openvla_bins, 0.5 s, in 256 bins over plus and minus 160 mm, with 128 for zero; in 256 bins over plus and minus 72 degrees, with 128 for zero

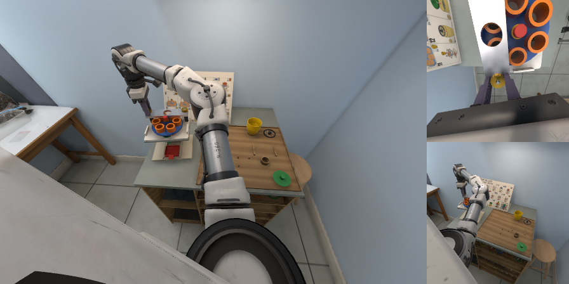R -300 -144 653, 1 67 74, 17 73 -66, 27. Base. Camera 1400, 0 -67 -74

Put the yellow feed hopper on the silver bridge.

131 118 117 128 128 128 98 128 128 128
